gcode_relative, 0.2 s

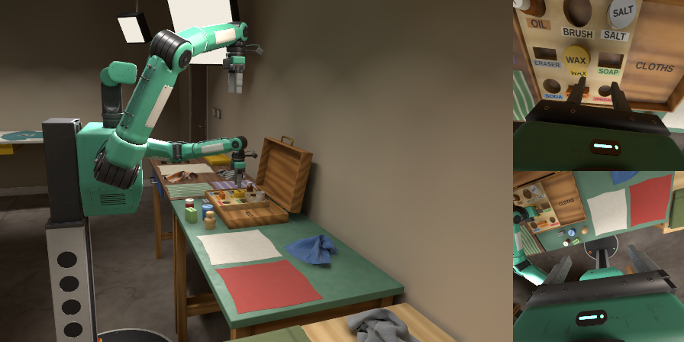R 499 -44 606, 0 0 -100, 0 -100 0, 110. L 614 331 126, 0 0 -100, 0 -100 0, 48. Base. Camera 151 -1482 648, 29 93 -24, 96 -29 3

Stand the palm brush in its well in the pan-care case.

T2 G91 G1 X-25.0 Y-32.6 Z0.1
